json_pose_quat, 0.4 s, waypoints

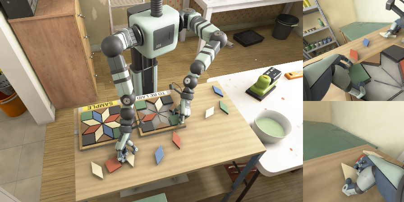R 566 -492 9, 61 11 -79, 17 -99 -1, 21, tips 14 15 91, 14 61 91, 5 36 61, -8 34 54. L 519 -203 28, -16 -49 -86, -95 31 1, 36, tips 13 -5 97, 13 -71 96, 5 -38 53, -8 -36 47. Base. Camera 1001 -658 874, -57 37 -73, 55 83 -1
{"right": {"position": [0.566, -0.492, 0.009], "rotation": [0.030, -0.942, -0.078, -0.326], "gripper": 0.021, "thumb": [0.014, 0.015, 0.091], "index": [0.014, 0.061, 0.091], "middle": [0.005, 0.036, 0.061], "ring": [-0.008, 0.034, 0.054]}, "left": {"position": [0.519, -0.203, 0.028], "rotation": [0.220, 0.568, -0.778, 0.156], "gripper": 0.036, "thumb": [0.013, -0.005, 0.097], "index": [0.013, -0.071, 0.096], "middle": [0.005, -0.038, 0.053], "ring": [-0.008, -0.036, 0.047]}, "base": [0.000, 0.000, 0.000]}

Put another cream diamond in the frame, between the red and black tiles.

{"right": {"gripper": 0.017, "thumb": [0.014, 0.017, 0.090], "index": [0.014, 0.058, 0.090], "middle": [0.005, 0.036, 0.057], "ring": [-0.008, 0.034, 0.051]}, "left": {"position": [0.518, -0.199, 0.033], "gripper": 0.030, "thumb": [0.013, -0.011, 0.096], "index": [0.013, -0.067, 0.095], "middle": [0.005, -0.037, 0.060], "ring": [-0.008, -0.034, 0.053]}}
